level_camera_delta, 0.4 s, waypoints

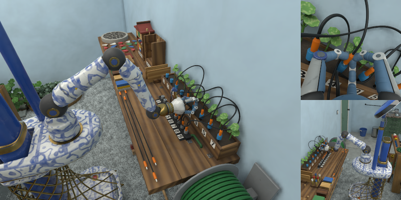R 232 608 768, 95 2 32, 33 -6 -94, 6, tips 0 -14 132, 8 8 131, -4 8 131. Base. Camera 750, -2 61 79, 100 3 0

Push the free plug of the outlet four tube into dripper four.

R500508500500500500513t500524481i475481469m523481469 B500500500
